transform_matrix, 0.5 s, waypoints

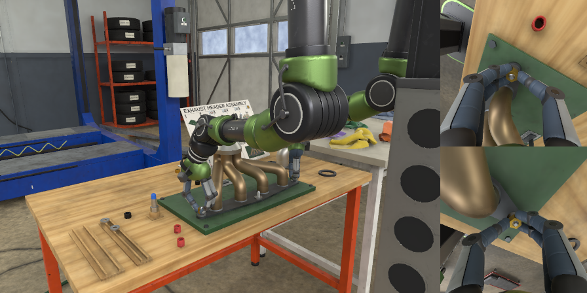R 402 -208 47, 7 -9 -99, 67 -73 11, 8, tips 0 -13 144, 12 11 146, -12 13 146. L 404 207 47, -11 -3 -99, 92 38 -12, 9, tips 0 13 144, 12 -12 146, -12 -13 146. Base. Camera -311 693 453, 76 -60 -25, -62 -78 -1
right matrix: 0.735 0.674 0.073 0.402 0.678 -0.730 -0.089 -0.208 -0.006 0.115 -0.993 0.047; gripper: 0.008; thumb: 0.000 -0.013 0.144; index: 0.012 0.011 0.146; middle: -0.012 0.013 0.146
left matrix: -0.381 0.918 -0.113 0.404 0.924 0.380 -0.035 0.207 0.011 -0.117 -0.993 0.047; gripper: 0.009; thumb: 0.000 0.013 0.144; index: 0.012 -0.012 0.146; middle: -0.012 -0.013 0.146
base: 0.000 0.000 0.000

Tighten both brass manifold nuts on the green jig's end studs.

right matrix: 0.906 0.423 0.033 0.401 0.424 -0.902 -0.082 -0.207 -0.005 0.088 -0.996 0.048; gripper: 0.000; thumb: 0.000 -0.002 0.140; index: 0.012 0.003 0.143; middle: -0.012 0.005 0.143
left matrix: -0.086 0.992 -0.097 0.406 0.996 0.086 -0.009 0.205 0.000 -0.097 -0.995 0.048; gripper: 0.000; thumb: 0.000 0.000 0.138; index: 0.012 -0.002 0.142; middle: -0.012 -0.005 0.143
